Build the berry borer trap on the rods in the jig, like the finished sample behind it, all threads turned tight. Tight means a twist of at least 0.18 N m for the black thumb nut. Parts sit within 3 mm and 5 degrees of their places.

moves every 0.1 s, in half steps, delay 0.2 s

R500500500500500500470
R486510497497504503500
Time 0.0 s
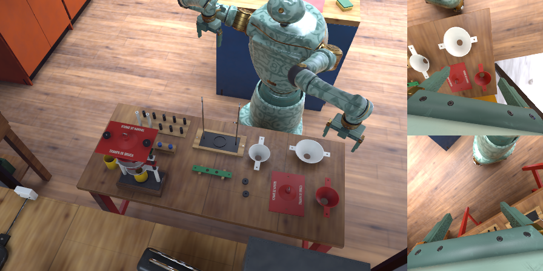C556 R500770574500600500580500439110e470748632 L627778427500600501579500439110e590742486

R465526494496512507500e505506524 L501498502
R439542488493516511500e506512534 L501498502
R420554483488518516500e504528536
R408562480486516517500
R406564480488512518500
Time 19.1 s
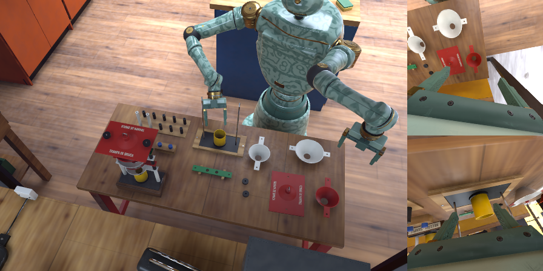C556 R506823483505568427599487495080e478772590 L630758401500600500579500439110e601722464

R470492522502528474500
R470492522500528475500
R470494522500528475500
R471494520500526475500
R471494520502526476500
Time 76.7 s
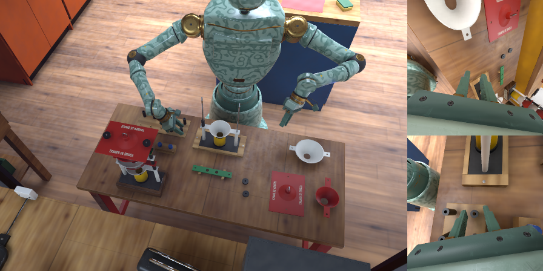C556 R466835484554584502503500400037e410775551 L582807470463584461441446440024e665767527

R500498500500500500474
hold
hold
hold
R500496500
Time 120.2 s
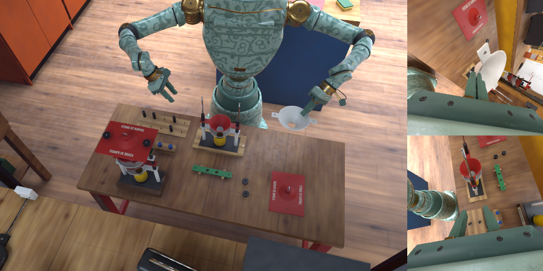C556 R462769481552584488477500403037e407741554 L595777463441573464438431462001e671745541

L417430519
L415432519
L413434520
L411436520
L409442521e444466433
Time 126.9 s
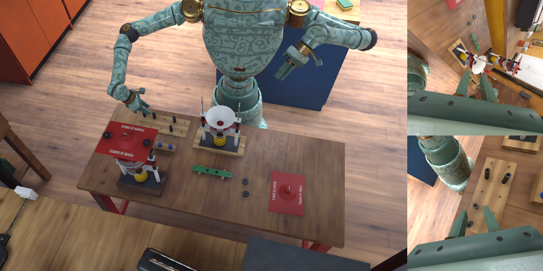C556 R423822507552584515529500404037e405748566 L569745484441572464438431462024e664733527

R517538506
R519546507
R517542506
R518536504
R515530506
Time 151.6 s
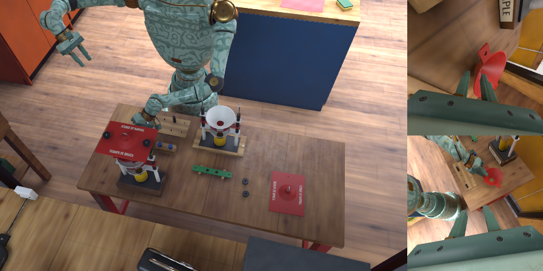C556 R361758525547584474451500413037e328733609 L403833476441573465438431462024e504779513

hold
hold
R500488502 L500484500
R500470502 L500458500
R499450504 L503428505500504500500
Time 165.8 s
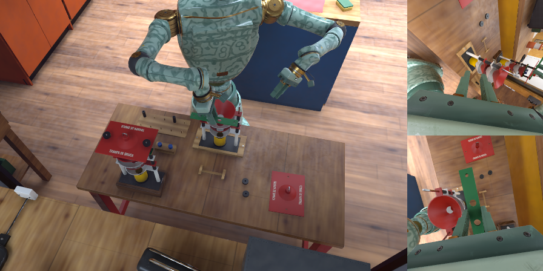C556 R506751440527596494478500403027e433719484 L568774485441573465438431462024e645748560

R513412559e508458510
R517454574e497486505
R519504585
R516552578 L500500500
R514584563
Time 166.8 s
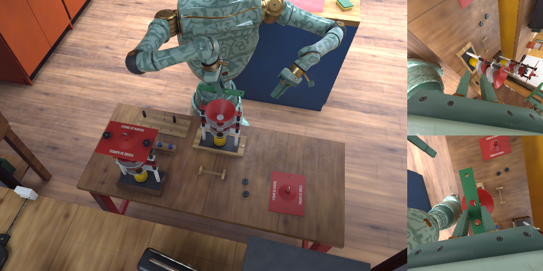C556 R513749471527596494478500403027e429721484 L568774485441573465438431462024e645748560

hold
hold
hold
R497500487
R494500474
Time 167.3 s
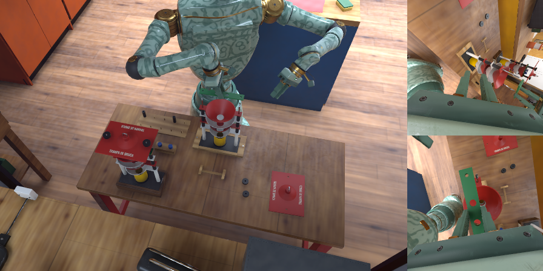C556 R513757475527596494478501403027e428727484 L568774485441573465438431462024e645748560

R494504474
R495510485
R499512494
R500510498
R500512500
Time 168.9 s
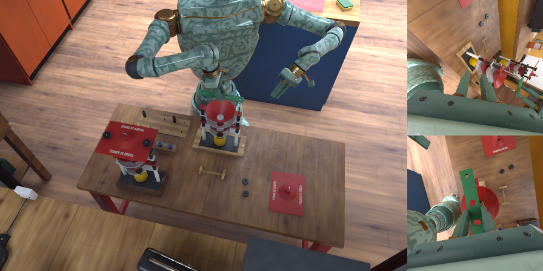C556 R513757473527596494478500403027e428726484 L568774485441573465438431462024e645748560

R500498502
hold
hold
R497500487499502498500
R494500474497502495500
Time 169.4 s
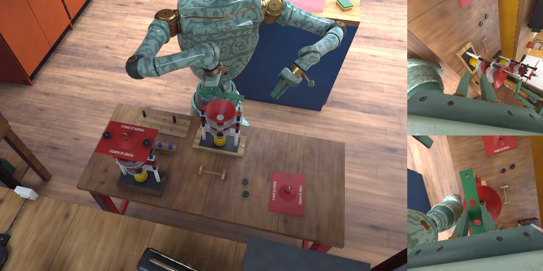C556 R513757474527596494478500403027e428726484 L568774485441573465438431462024e645748560

R493504476497500495500
R497510485497500495500
R499512494
R500510500
R500512502
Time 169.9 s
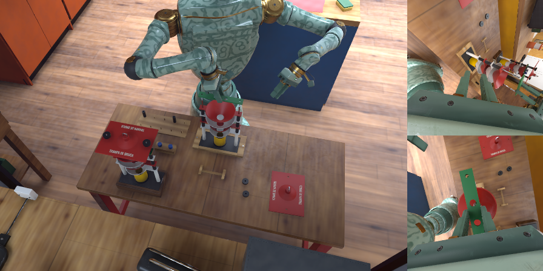C556 R513758470530595492477500403027e426728485 L568774485441573465438431462024e645748560

R500514502e502516499
hold
R500502500
R500498500500500500500
hold
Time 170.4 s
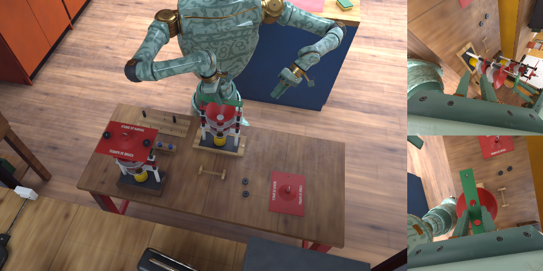C556 R513762470531595492477499403027e426731485 L568774485441573465438431462024e645748560

R500504502
R500526500
R498548500
R498560501
R500562502
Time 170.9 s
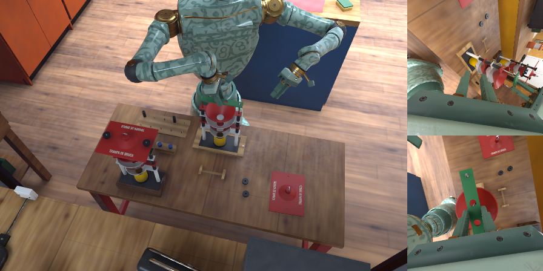C556 R513764469531595492477499403027e426732485 L568774485441573465438431462024e645748560

R500568502
R500554500
R500516502
hold
hold
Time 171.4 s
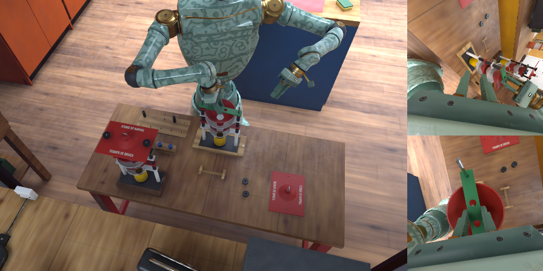C556 R513777469532595492477500403027e424740486 L568774484441573465438431462024e645748560

R500504500
hold
hold
R500502502501500502521
hold
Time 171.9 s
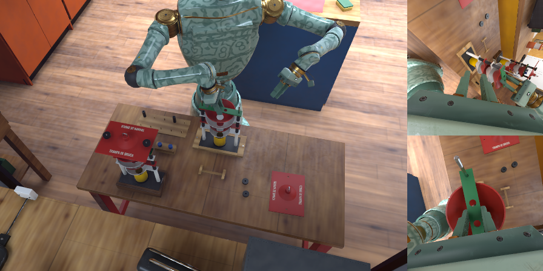C556 R513777469532594492477499403027e424740486 L568774485441573465438431462024e645748560

hold
hold
R498488501
R491470502
R487456503
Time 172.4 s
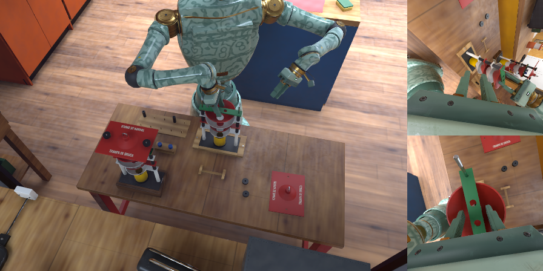C556 R513777470531595492477500403048e424740486 L568774485441573465438431462024e645748560

R486454505
R491464504
hold
hold
hold
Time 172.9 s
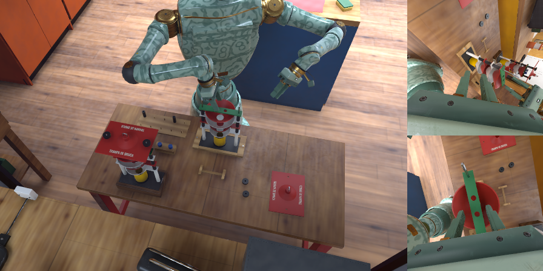C556 R510768470531595492477500403048e423735486 L568774485441573465438431462024e645748560

hold
B500501499
B502505493
B506514481
B510524466
B514534453
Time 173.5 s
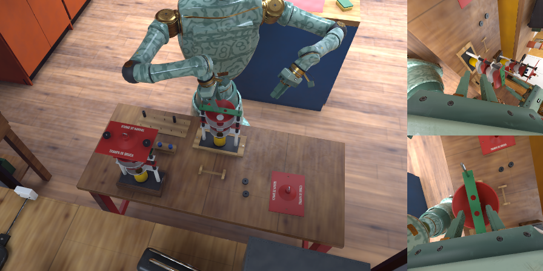C556 R509768470531595492476500403048e423735487 L568774484441573465437431463024e646748559

B518541442
B521547434
B523551428
B524553426
B524553425
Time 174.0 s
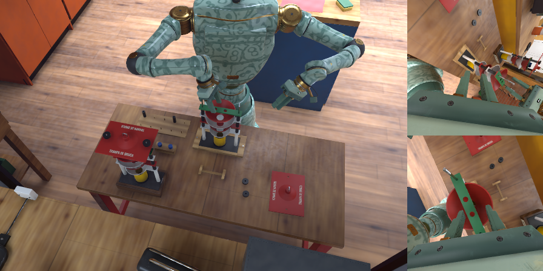C556 R508768466529595486456500410048e425735499 L568774467435573478431431477024e658748529

B523550429
B521545436
B518540444
B514532455
B510523468
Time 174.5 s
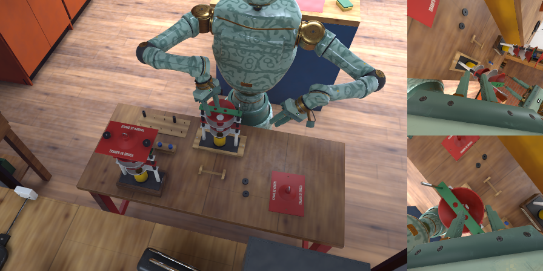C556 R504768461524595479435500424048e433735514 L563774447431573496427431495024e665748482

B505513482
hold
hold
hold
hold
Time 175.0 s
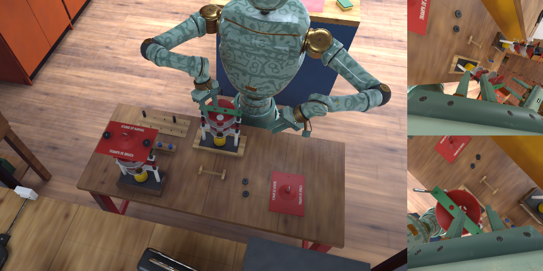C556 R503768460522595477429500430048e437735520 L560774441431573502427431501024e665748463

hold
hold
hold
R484482500504504501488
R463462499508510502500
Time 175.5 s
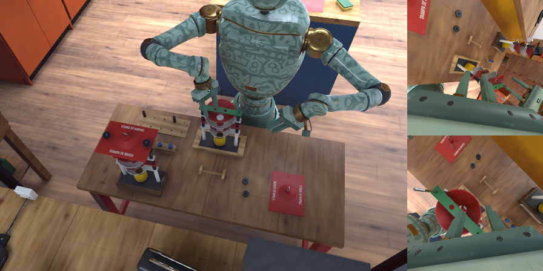C556 R502768460522595477429500430048e437735520 L560774441431573501427431501024e665748464

R442446501509516504500
R426442501513520505500
R414460498515522508500
R408490499517524508500
R412530500515524508500
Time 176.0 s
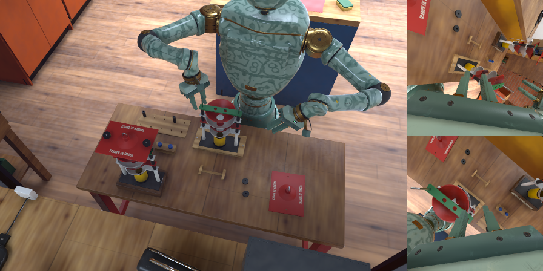C556 R489757459517597483420503440036e435726523 L560774441431573501427431501024e665748464

R426562499513520507500
R439582498510516509500
R449588500508514508500
R457590500505512505500
R463594501505510505500
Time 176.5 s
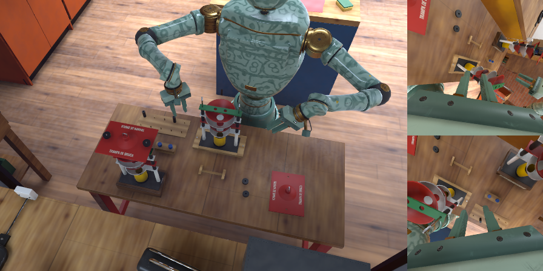C556 R468770458508599493410504456036e432727528 L560774441431573501427431501024e665748464

R467594500505510505500
R471596499503510503500
R471598499503508503500
R473596500503508505500
R475596500501506504500
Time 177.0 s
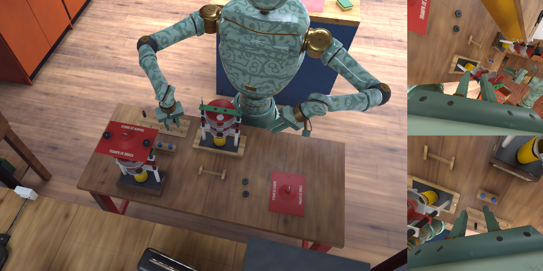C556 R459796458504600497406503465036e432738529 L560774441431573501427431501024e665748464

R479592501501506502500
R484574500501506502500
R488554499
R494528501
R500508502
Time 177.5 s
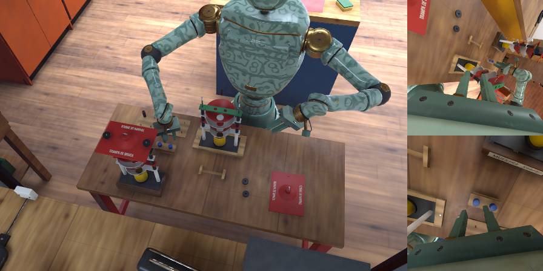C556 R453820458501600500404501471036e434750529 L560774441431573501427431501024e665748464

hold
hold
R500514500
R500532500
R500538500502500500500
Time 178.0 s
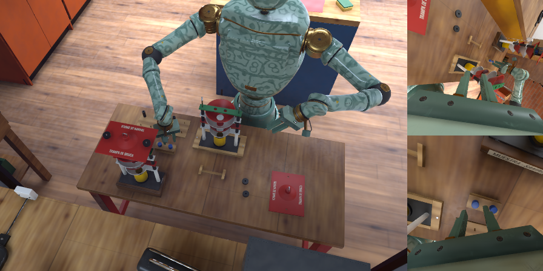C556 R452822458501600499404501471036e435752529 L560774441431573501427431501024e665748464

R500534500
R501530502
R501526502
R500516502
hold
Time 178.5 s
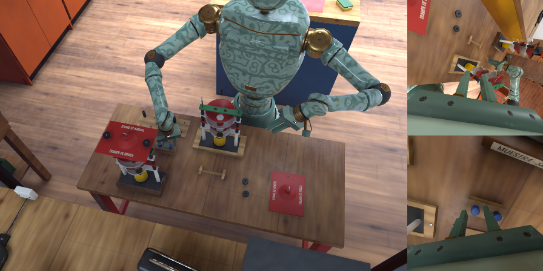C556 R453832458501600500404501471036e437756527 L560774441431573501427431501024e665748464

hold
hold
R500500500500500500480
hold
hold
hold
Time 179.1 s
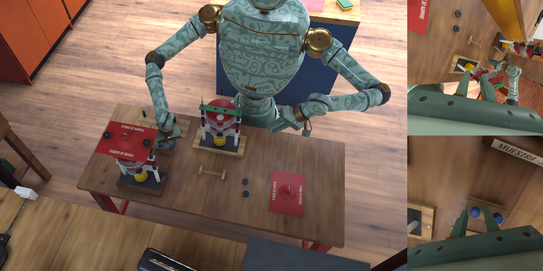C556 R452833458501600500404501471021e438757527 L560774441431573501427431501024e665748464

R502486500
R502466500500500500495
R500442500
R501420502
R507406504500500500500e484460508
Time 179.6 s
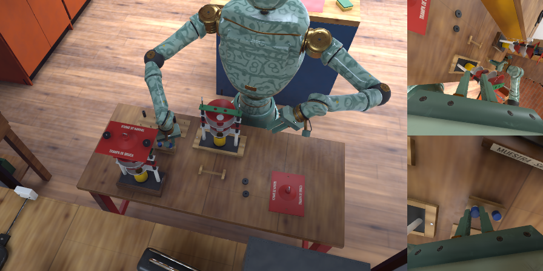C556 R453829458501600500404501471020e437755527 L560774441431573501427431501024e665748464

R514398503
R520394503
R524396504
R532396505
R535398506
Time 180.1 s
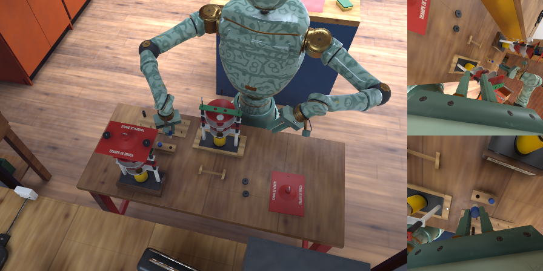C556 R456802459500600499404500471020e433744529 L560774441431573501427431501024e665748464

R540402505
R546404507
R552404508
R557408510
R564416509
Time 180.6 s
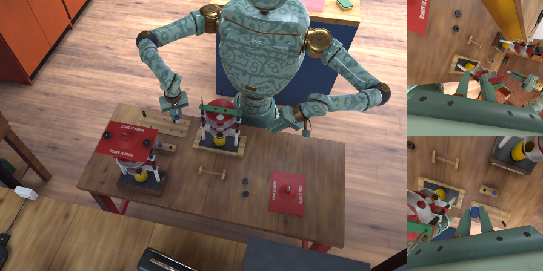C556 R466776460500600500404500471020e433730527 L560774441431573502427431501024e665748464

R570422508
R580434511
R591450514
R597474515
R601502516e541516450
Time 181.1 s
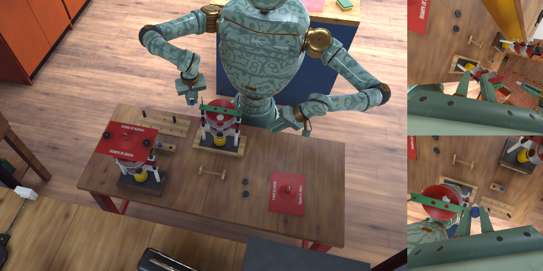C556 R485755463500600500404500471020e439718520 L560774441431573501427431501024e665748464

R597530515e541534450
R592550512
R578550510
R559542510
R535526506
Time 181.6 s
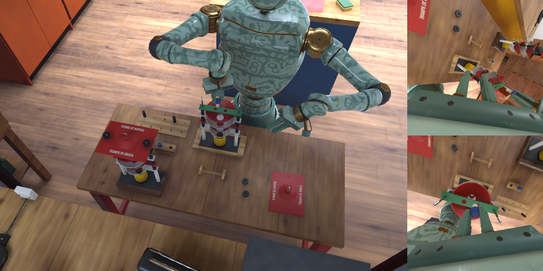C556 R511761467500600501404500471020e450721507 L560774441431573501427431501024e665748464

R516512504
hold
hold
hold
R498504500
R498508500
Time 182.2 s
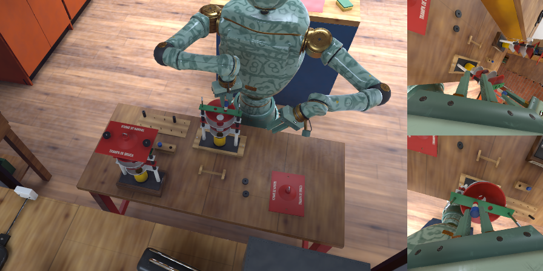C556 R518765468500600500404500471020e454726503 L560774441431573501427431501024e665748464

R498510500
R500510500
R500512500
R500514500
R500510502
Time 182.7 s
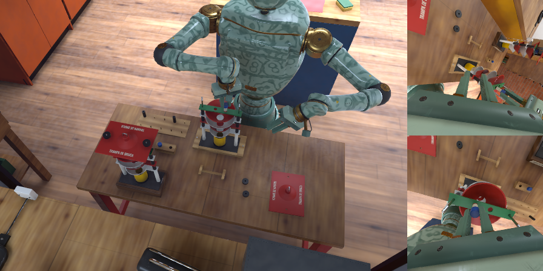C556 R517768468500600500404500471020e454728503 L560774441431573501427431501024e665748464

hold
hold
hold
R500510500
R500524500
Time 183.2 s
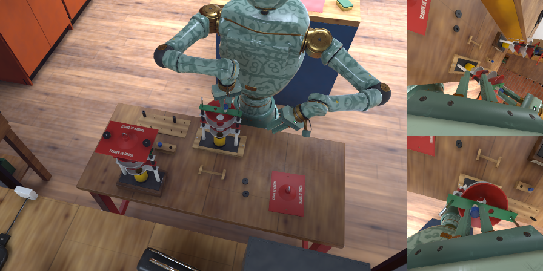C556 R517770467500600500404500471020e454729503 L560774441431573502427431501024e665748464

R500526500
R500518502
R500508502
hold
R500502500
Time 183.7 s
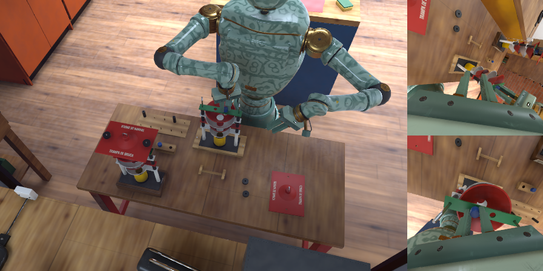C556 R517775467500600500404500471020e454732503 L560774441431573501427431501024e665748464

hold
R500502500500500500516
hold
hold
hold
R501494502
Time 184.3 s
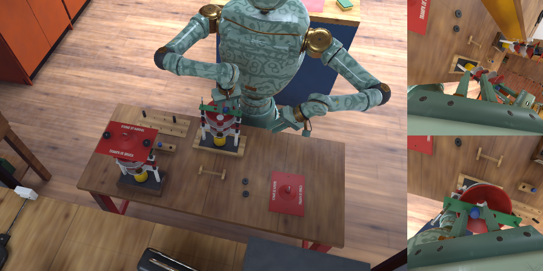C556 R517775467500600500404500471036e454732503 L560774441431573501427431501024e665748464

R500476502
R498458500
R491456496498500500500
R482464490
R460480476496502499500
R441496463494500499500
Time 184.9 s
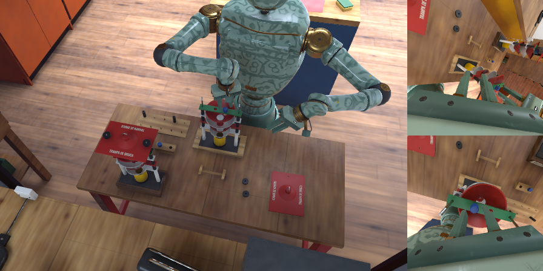C556 R517768467500600500404500471036e453728503 L560774441431573501427431501024e665748464

R422502457492500498500e464506530
R408502453490500498500e463510532
R402506456490500498500
R398510461490500498500
R398520472488500497500
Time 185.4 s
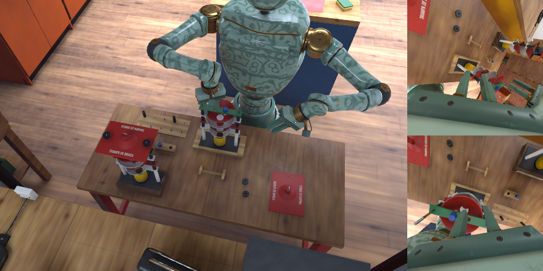C556 R499766457502600494404500471036e446727510 L560774441431573501427431501024e665748464

R399530482488500497500
R403542493488500497500
R407552502488500497500
R415564513488500499500
R424570519490502500500
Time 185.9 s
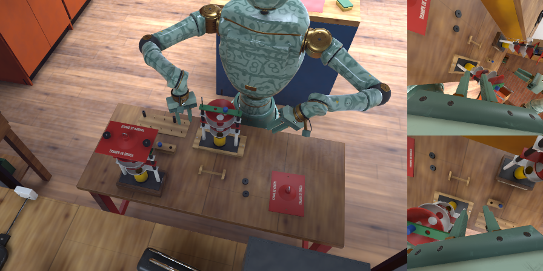C556 R472773450506599485404501471036e435732523 L560774441431573501427431501024e665748464

R430578525492502498500
R436582528492500498500
R443586532492500498500
R449588533492500498500
R455592534494500499500
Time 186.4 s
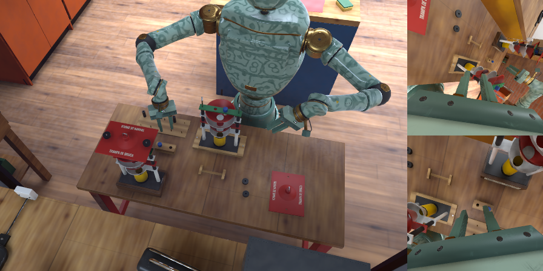C556 R452793455508597476404501471036e428743539 L560774441431573501427431501024e665748464

R459590533494500499500
R469574528
R477554519496500499500
R489528510
R497508503
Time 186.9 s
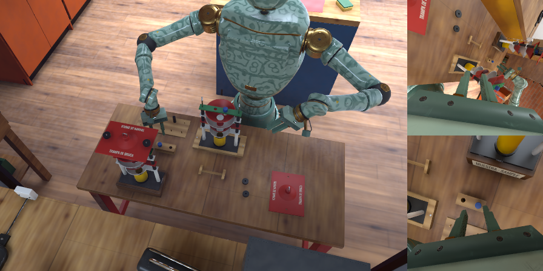C556 R440817463510595471404501471036e427752551 L560774441431573501427431501024e665748464

hold
hold
R501518494
R504536491
R505542489
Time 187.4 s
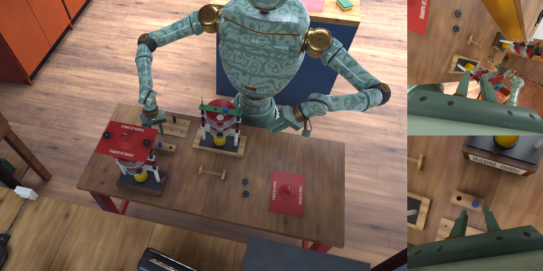C556 R438821464510595470404501471036e427753553 L560774441431573501427431501024e665748464

R502540490
R504536491
R502530492
R501516496
R500504500
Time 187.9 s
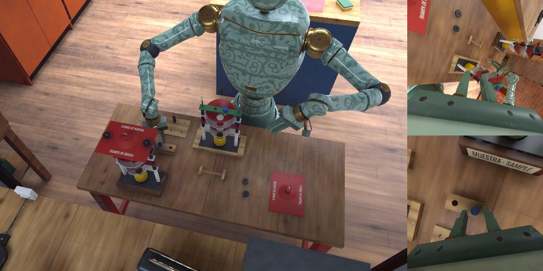C556 R439832461510595470404501471036e430759549 L560774441431573501427431501024e665748464

hold
hold
R500498500500500500480
hold
hold
R502500500
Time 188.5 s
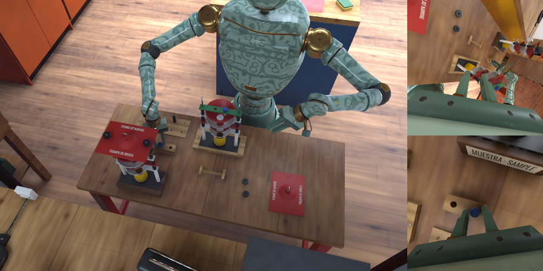C556 R439833461510595470404501471020e430760548 L560774441431573501427431501024e665748464

R502488500
R502466500500500500495
R500440500
R502420499500498500500
R510404492500494500500
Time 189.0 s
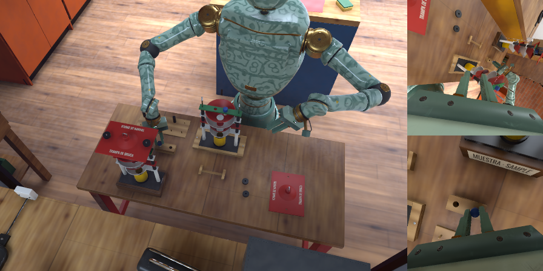C556 R440828461510595470404501471020e430758548 L560774441431573501427431501024e665748464

R520398486500490500500
R529398480502490500500
R539400476502488500500
R547404474500488500500
R552408473500488500500
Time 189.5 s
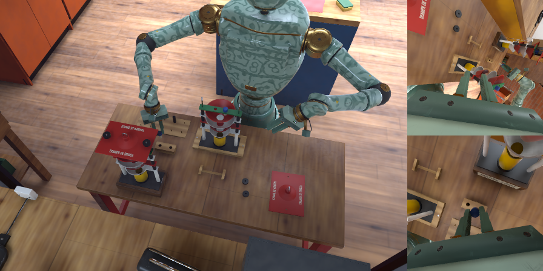C556 R444802457511595471406500465020e427748547 L560774441431573501427431501024e665748464

R559414475500486498500
R569418479500484498500
R577424486500484500500
R586432494500482500500
R591444505500482500500
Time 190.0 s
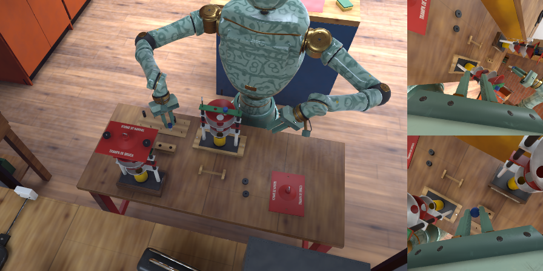C556 R460778451515595473412500452020e429739536 L560774441431573501427431501024e665748464

R597454517500480500500
R598466529500480500500
R597478542500480498500
R594488553500482498500
R590496561500482498500
